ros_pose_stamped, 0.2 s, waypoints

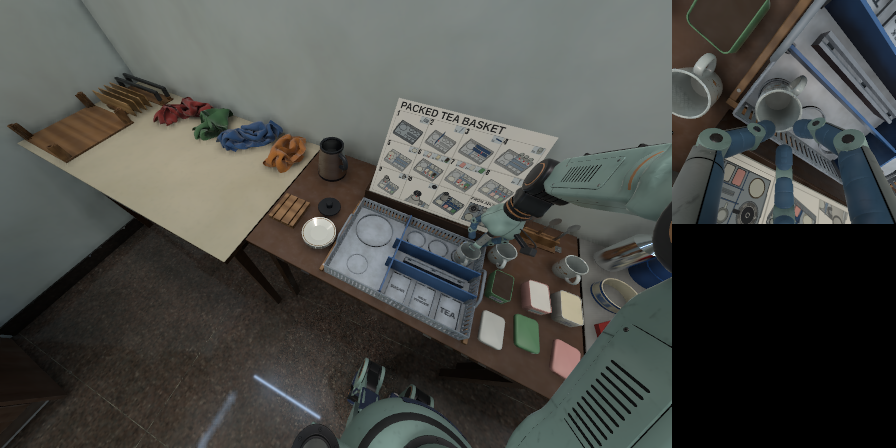R 501 26 117, -3 7 -100, -20 98 7, 22, tips 0 -19 146, 17 10 147, -16 10 147. Base. Head 28 58. Camera 33 243 698, 47 25 -85, 48 -88 0
pose: {position: {x: 0.5012, y: 0.0260, z: 0.1166}, orientation: {x: 0.102, y: -0.994, z: -0.034, w: 0.013}}
gripper: {position: 0.0219}
thumb: {thumb_x: 0.0000, thumb_y: -0.0186, thumb_z: 0.1462}
index: {index_x: 0.0166, index_y: 0.0098, index_z: 0.1471}
middle: {middle_x: -0.0164, middle_y: 0.0095, middle_z: 0.1469}
base: {forward: 0.0000, left: 0.0000, turn_left: 0.000}
head: {pan: 0.495, tilt: 1.007}

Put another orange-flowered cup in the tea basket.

pose: {position: {x: 0.5309, y: -0.0609, z: 0.1260}, orientation: {x: 0.094, y: -0.995, z: -0.035, w: 0.017}}
thumb: {thumb_x: 0.0000, thumb_y: -0.0192, thumb_z: 0.1461}
index: {index_x: 0.0164, index_y: 0.0095, index_z: 0.1470}
middle: {middle_x: -0.0171, middle_y: 0.0095, middle_z: 0.1463}
base: {forward: 0.0001, left: 0.0003, turn_left: 0.000}
